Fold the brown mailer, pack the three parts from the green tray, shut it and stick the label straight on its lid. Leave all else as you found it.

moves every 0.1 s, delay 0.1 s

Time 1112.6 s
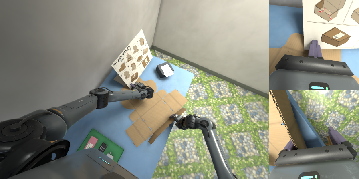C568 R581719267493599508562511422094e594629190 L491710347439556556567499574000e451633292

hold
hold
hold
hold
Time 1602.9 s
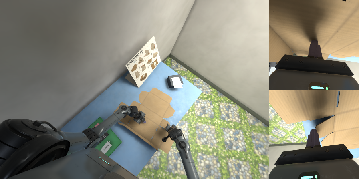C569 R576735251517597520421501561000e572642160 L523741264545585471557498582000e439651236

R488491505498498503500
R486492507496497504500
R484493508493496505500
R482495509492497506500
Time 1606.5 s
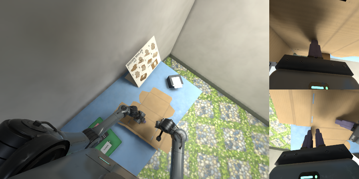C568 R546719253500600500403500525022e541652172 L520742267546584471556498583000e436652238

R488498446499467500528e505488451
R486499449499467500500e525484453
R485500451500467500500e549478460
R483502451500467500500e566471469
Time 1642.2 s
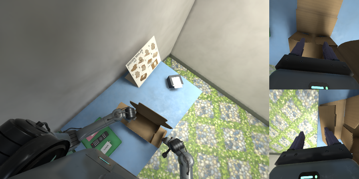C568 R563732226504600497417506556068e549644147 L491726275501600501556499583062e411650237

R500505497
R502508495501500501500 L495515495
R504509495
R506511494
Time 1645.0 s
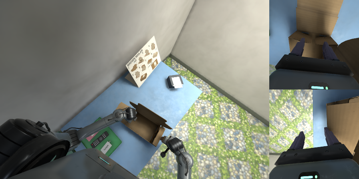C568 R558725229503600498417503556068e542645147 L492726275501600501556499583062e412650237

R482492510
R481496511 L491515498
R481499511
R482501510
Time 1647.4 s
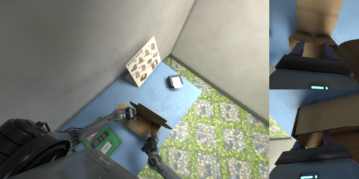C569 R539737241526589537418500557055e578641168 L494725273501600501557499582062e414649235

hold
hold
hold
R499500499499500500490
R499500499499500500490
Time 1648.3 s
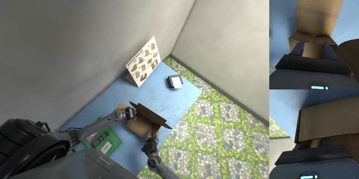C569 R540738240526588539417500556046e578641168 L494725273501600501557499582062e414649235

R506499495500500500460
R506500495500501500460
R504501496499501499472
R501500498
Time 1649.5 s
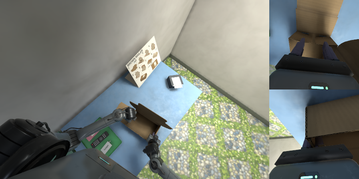C569 R543738238527588539417500556013e579640166 L494725273501600500557499582062e414649235

R500503498
R500505498
R500507498 L493514497
R500509497500500500506 L494511498499500502500
R500510496499500500506 L495508498
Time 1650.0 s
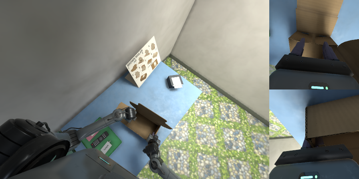C569 R543738238526588539417500556014e579640166 L494725273501600501557499582062e414649235

R500510494 L497504499500500501500
R500511494e498502502 L497499500500500501506
R500512493e497502502 L495492502500499501500
R500513492e495502501 L492487503500496500500
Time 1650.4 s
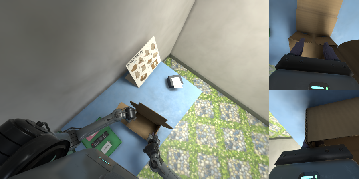C569 R543739238526589538417500556014e579640166 L494725273501600501557499582066e414649235

R500513492e494503502 L482491509499486500500
R500514491 L473497516499476501500
R500515491 L469500518500471501500
R500515491 L469502517500470501500
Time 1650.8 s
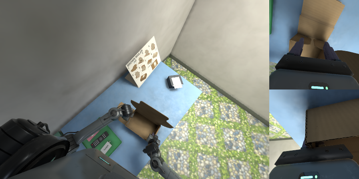C569 R542740238525589537418499557014e579640166 L487721278501600500539500592068e413648228

R500515491502500497500 L469503517500470501500
R500515491 L469504518500470501500
R500515491 L468505518501470501500
L467505519501470501500
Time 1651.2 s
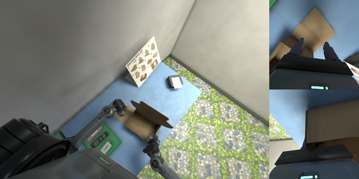C569 R542741238525590537418499557014e579640166 L473722287500600500493500600068e414647221

L466506519501470501500
L467507519501471501500
L466507519501471502500
L467507519502472502500
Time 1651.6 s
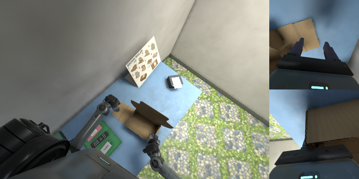C569 R542741238524590537418499557014e579640166 L459724296499600501449499586068e418647218

L474506515502478501500
L482504509501485501500
L491502503500492501500
L496501499
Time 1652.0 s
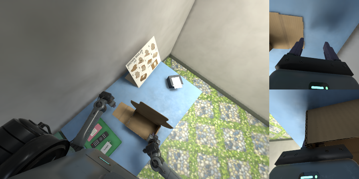C569 R542741238524590537418499557014e579640165 L449727304497600502423496564068e422648219

L498501498500500500500
hold
hold
hold
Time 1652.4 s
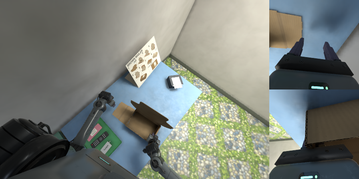C569 R542741237524590537418499557014e579640165 L448727304497600502422496562068e422648220

hold
L498500497
hold
L498500497
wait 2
R501513493503499497490 L498511498
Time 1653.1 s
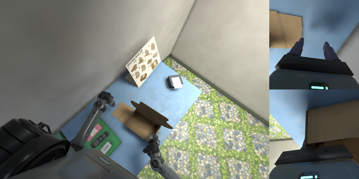C569 R542741237524590537418499557014e579640165 L448727304497600502422496562068e422648219

R501512494 L499522499
L499530499
L499533499
L499527498
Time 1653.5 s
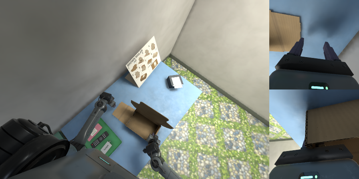C569 R543741238524590537418499557014e579640165 L448735304497600502422496562068e423649222

L499517498
L499510498
L499506499
hold
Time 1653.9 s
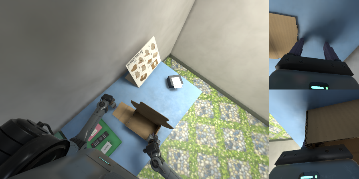C569 R543741237524590537418499557013e579640165 L448744304497600502422496562068e424650225

hold
R502513495 L499502498
R502515496 L500502498
L502502497
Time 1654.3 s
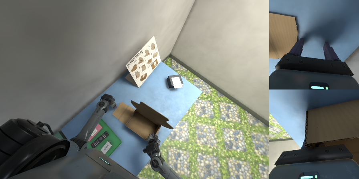C569 R543741238524590537418499557013e579640166 L448744304497600502422497562068e425650225

L504502495
L505502494
R501515497 L506502494
R500515497 L506502494
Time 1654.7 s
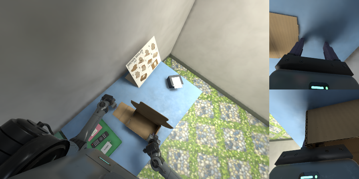C569 R543741238524590536418499557013e579640166 L449744304497600502422496562067e424650225

R499515498
L502502496
hold
hold
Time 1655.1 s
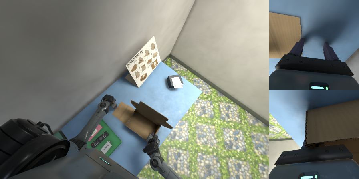C569 R542741238525590536418500557013e579640166 L450743303497600502422496562066e424649224

hold
L502502497502500498500
L501501497504501496500
L501500497507501495500e507497483
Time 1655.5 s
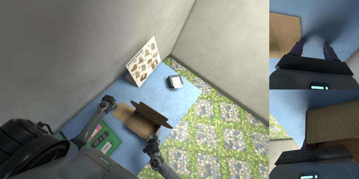C569 R542741238525590536418500557013e579640166 L450743303498600504421496562067e424649223

L501500497508500494500
R500514498 L501500497509500492500
L501499497510499492500
L500499495507494495500
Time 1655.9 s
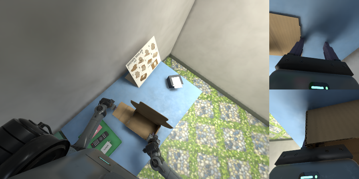C569 R542741238525590536418500557013e579640166 L450743303507599515421496561067e427648216

L499499494503489497500
L500496495501492499500
L502492496
L503488496
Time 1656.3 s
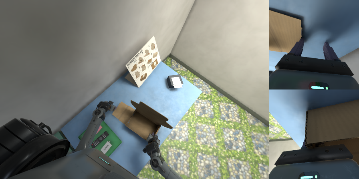C569 R542741238524590536418500557013e579640166 L449742302509597524415496552067e429646210

L504485495
L506482494
L509480493499502499500e492497491
L512480492498503500500e484498496
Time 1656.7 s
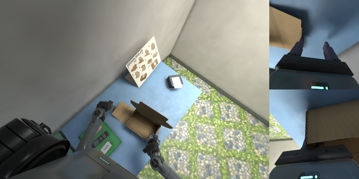C569 R542741238524590536418500557013e579640166 L450735301509597524415495552067e429644207

L513481491496504502500
L515485490493503504500
L517491488491501505500
L518501487488500507500
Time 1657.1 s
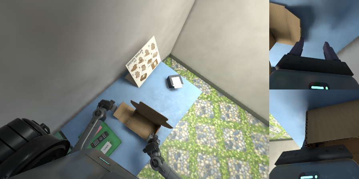C569 R542741238524590536418500557013e579640166 L456727298507598518417496556067e422644207

L518509486486500508500
L517508487491500506500
L515504487
L511502489
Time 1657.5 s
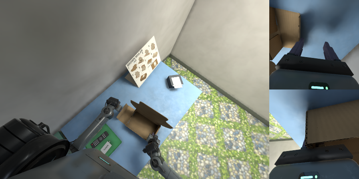C569 R542741237524590536418500557013e579640166 L464728293497600502418496557068e418647219

L509502492
L506503495
L503505496
L500505498
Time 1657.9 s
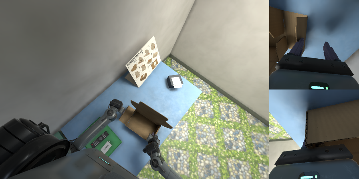C569 R542741238524590536418500557013e579640166 L468729289496600502418496557068e418648220

L499505499
L498506500
L497508500
L496509500
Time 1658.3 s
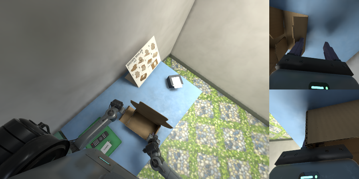C569 R542741238524590536418500557013e579640166 L469731289497600502418496557068e418648220

L494510501
L492512503
L490514504
L491516504
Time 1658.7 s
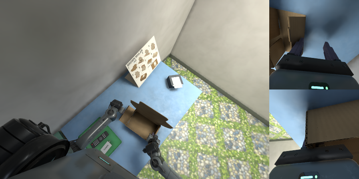C569 R542741238524590536418500557013e579640166 L467735290497600502418496557068e420648220

L493516503
L496513502
L497509500
L498506499
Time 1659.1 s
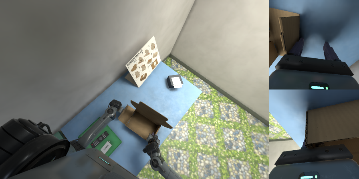C569 R542741238524590536418500557013e579640166 L464742292497600502418496557068e423649221

L499504499
L500502499
L501501498
L502501498
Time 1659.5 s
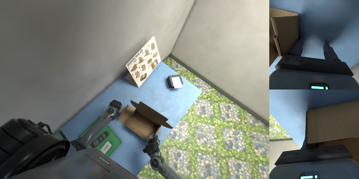C569 R542741238524590536418500557013e579640166 L464743292497600502418496557068e424649221

L502501497
L502498497
L502495497
L501493498
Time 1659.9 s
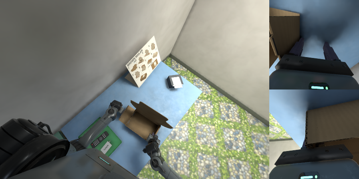C569 R542741237524590536418500557013e579640166 L465743291497600502418496557067e424649221

L500492498
L501489498
L502486497
L505483495
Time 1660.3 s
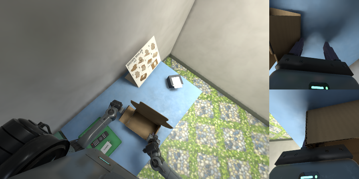C569 R542741238524590536418499557013e579640166 L466739291496600502418496557068e422648221

L507480494
R501514498 L511477492
L514475490
L515477489
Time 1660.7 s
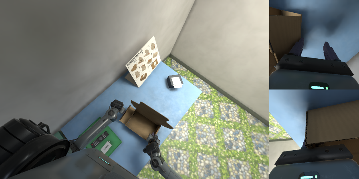C569 R542741237524590536418499557013e579640166 L469731288496600502418496557068e418648221

R501514497 L515481489
L515486488
R502514497 L515492488
L516496488
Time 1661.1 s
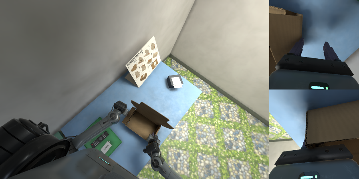C569 R542741237524590536418499557013e579640165 L477722284496600502418496557068e413648225

L517498488
L516501488
R503514496 L514502489
L512499490
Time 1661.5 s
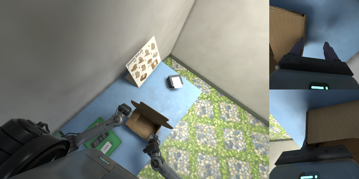C569 R542741237524590536418499557013e579640165 L484721279496600502418496557068e413648229

L513497489
L512498490
L511500491
L511502491
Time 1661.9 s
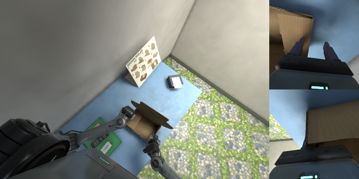C569 R542741237524590536418499557013e579640165 L489720275496600502418496556068e415649232

L510505491
L508508493
L506509495500500499492
L504511496503500495500
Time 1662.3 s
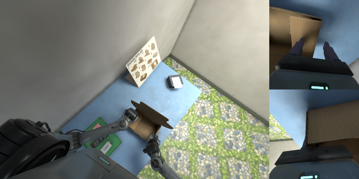C569 R542741237524590536418499557013e579640165 L494722272496600502418496557068e417650233

L502513497507500491489
L499515497511500490500
L499516498513500491497
L498517499513501492500e487495488
